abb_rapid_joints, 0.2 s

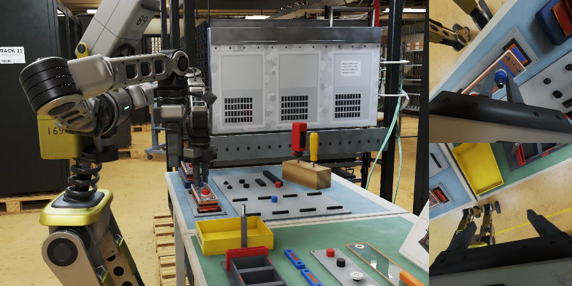R joints -8 105 32 135 -63 96 -129, 272 -297 230, 0 0 -100, 0 -100 0, 110. L joints 108 36 -122 126 -90 64 -140, 326 122 53, -1 0 -100, 73 68 -1, 25. Torso joints 431. Base. Camera 339 -1243 424, 3 98 -17, 100 -3 -2
T_ROB_R: MoveAbsJ [-8.4,104.6,32.2,134.5,-63.2,95.8,-128.8], vmax, fine, tool0;
T_ROB_R: g_MoveTo 110.0;
T_ROB_L: MoveAbsJ [107.6,35.6,-121.8,126.4,-90.3,64.4,-140.0], vmax, fine, tool0;
T_ROB_L: g_MoveTo 24.5;
Set_torso [431.4];
Set_base [0.0,0.0,0.0];

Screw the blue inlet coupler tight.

T_ROB_R: MoveAbsJ [-8.4,104.8,32.3,134.4,-63.0,95.8,-128.9], vmax, fine, tool0;
T_ROB_L: MoveAbsJ [108.5,35.3,-122.6,126.2,-89.6,63.8,-146.9], vmax, fine, tool0;
T_ROB_L: g_MoveTo 16.0;
Set_torso [430.4];
